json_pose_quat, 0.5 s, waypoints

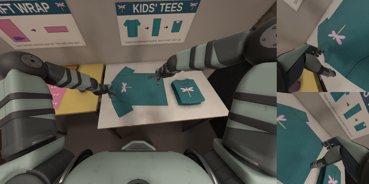R 546 -127 207, 0 1 -100, 100 0 0, 70, tips 13 -1 106, 18 80 107, 3 84 106, -10 81 102. L 531 218 64, -1 0 -100, -100 1 1, 72, tips 13 2 105, 17 -81 107, 3 -85 105, -10 -83 102. Base. Head 0 56. Camera 126 0 678, 56 0 -83, 0 -100 0
{"right": {"position": [0.546, -0.127, 0.207], "rotation": [0.001, -0.707, -0.707, -0.004], "gripper": 0.070, "thumb": [0.013, -0.001, 0.106], "index": [0.018, 0.080, 0.107], "middle": [0.003, 0.084, 0.106], "ring": [-0.010, 0.081, 0.102]}, "left": {"position": [0.531, 0.218, 0.064], "rotation": [0.001, 0.703, -0.711, -0.003], "gripper": 0.072, "thumb": [0.013, 0.002, 0.105], "index": [0.017, -0.081, 0.107], "middle": [0.003, -0.085, 0.105], "ring": [-0.010, -0.083, 0.102]}, "base": [0.000, 0.000, 0.000], "head": [0.000, 0.979]}

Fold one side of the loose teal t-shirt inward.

{"right": {"position": [0.539, -0.179, 0.118], "rotation": [0.001, -0.710, -0.705, -0.009], "gripper": 0.062, "thumb": [0.013, 0.002, 0.105], "index": [0.017, 0.078, 0.106], "middle": [0.003, 0.077, 0.106], "ring": [-0.010, 0.077, 0.102]}, "left": {"position": [0.531, 0.218, 0.046], "rotation": [0.002, 0.703, -0.711, -0.003], "gripper": 0.067, "thumb": [0.013, 0.000, 0.105], "index": [0.017, -0.082, 0.105], "middle": [0.003, -0.078, 0.105], "ring": [-0.010, -0.079, 0.102]}}
